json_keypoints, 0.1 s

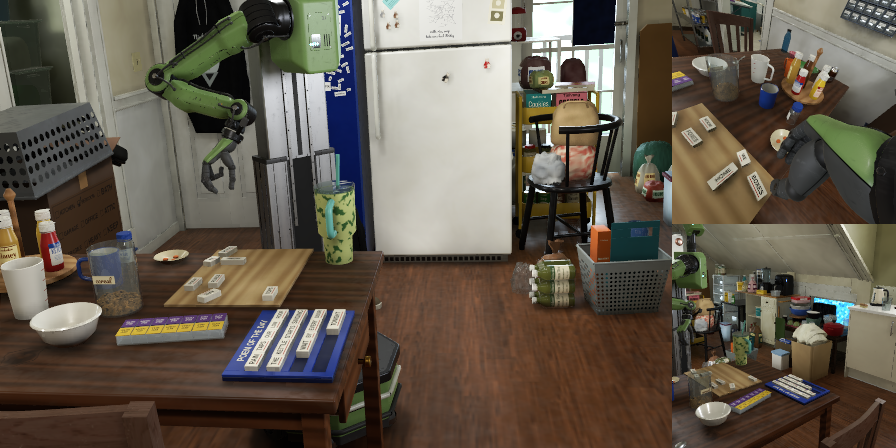R 157 -371 202, 27 4 -96, -35 -93 -13, 31, tips 15 24 125, 24 70 125, 6 70 126, -10 40 66. Base. Camera 2047 -1091 653, -83 48 -28, 51 86 -7
{"arm": {"points": [124.3, -375.1, 317.4, 165.5, -347.4, 205.3, 147.5, -394.3, 198.5], "thumb": [15.1, 24.1, 124.6], "index": [23.5, 69.6, 125.2], "middle": [6.2, 70.1, 125.7], "ring": [-10.0, 39.8, 65.8]}, "base": [0.0, 0.0, 0.000]}

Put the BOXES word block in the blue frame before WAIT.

{"arm": {"points": [127.5, -379.4, 310.4, 170.2, -355.3, 197.7, 148.8, -402.9, 191.7], "thumb": [15.0, 23.5, 124.5], "index": [23.5, 70.2, 125.2], "middle": [6.2, 71.1, 125.7], "ring": [-10.0, 39.9, 65.4]}, "base": [0.1, 0.0, 0.000]}
